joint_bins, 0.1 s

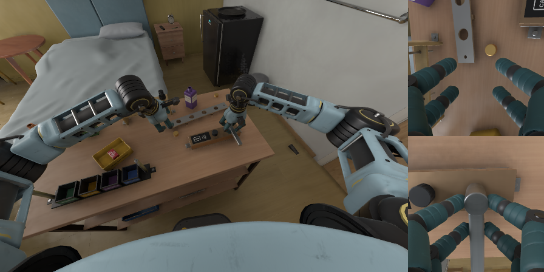R joints 69 46 -76 103 -109 89 -45, 489 -186 81, 9 -1 -100, 17 -99 2, 19, tips 19 -17 129, 19 18 131, -19 14 131, -19 -13 130. L joints 69 40 -70 112 -123 85 -102, 518 93 150, 41 -13 -90, -90 -21 -38, 41, tips 19 28 131, 19 -28 131, -19 -28 131, -19 28 131. Torso joints 678. Base. Camera 127 -11 567, 56 -8 -82, -14 -99 0

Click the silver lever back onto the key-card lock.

128 128 128 128 128 128 128 45 128 125 128 128 129 128 128 129 128 128 125 128 128 128 128 128 128 128 128 94 128 128 128 128 128 128 128 128 128 128 128 128 128 128 128 128
